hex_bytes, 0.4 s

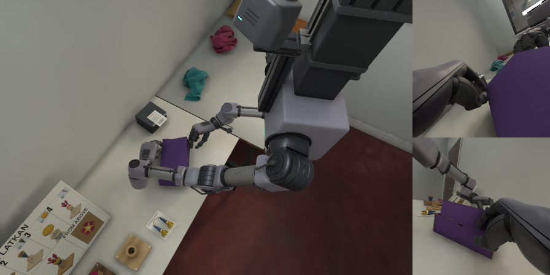R 23 1168 605, -40 69 -60, -82 -56 -10, 9, tips 15 29 124, 22 63 126, 5 44 75, -11 40 66, -27 37 60. L -142 1171 591, 26 79 56, 1 58 -82, 0, tips 15 -37 124, 21 -58 125, 5 -43 74, -11 -40 66, -27 -37 59. Base. Camera 1243, 6 87 49, 100 -7 0

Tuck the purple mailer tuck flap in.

8E090C6A8A3EA127CFE6E8008008008008008008007EE7F38008008008008008007E27B5795800800800FFF7FD80380D800800800800800800800800800800800800800800800
